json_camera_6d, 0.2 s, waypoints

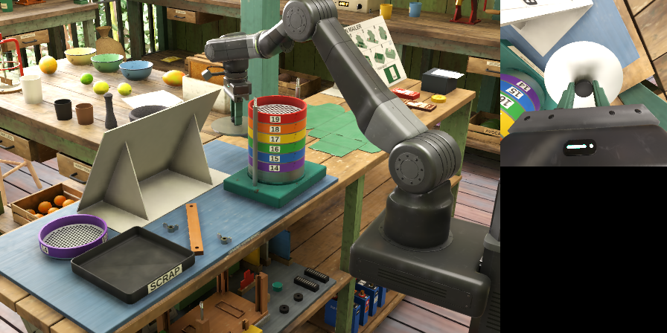R -42 -146 1852, 0 91 42, -31 -39 86, 33. Camera 796, 0 -91 -42
{"arm": {"position": [-0.042, -0.146, 1.852], "rotation": [-0.950, 0.132, -0.284, -0.313, -0.394, 0.864], "gripper": 0.033}}

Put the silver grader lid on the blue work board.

{"arm": {"position": [-0.047, -0.076, 1.876], "rotation": [-0.975, 0.096, -0.199, -0.221, -0.412, 0.884], "gripper": 0.001}}
